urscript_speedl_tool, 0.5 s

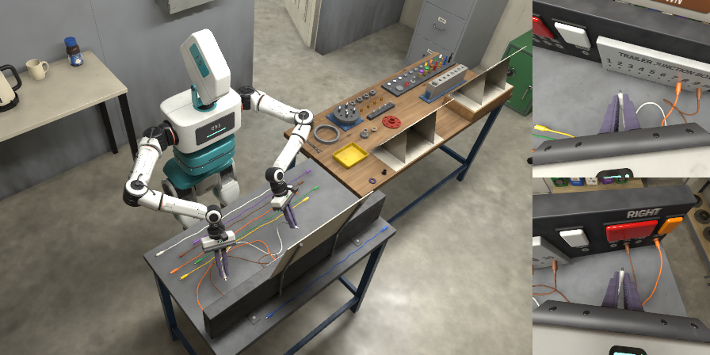R -97 1617 955, 17 86 -47, -94 -1 -34, 11. L 192 1619 1209, 37 87 -33, -48 -12 -87, 10. Base. Camera 1716, 3 74 68, 100 -4 0

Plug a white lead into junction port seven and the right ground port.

speedl(in_tool([0.057, -0.021, 0.079, 0.28, -0.01, -0.47]), a=5) # right
rq_move(255) # right
speedl(in_tool([-0.029, 0.205, 0.061, -0.36, -0.04, 0.51]), a=5) # left
rq_move(254) # left
set_base([0.000, 0.000, 0.000])
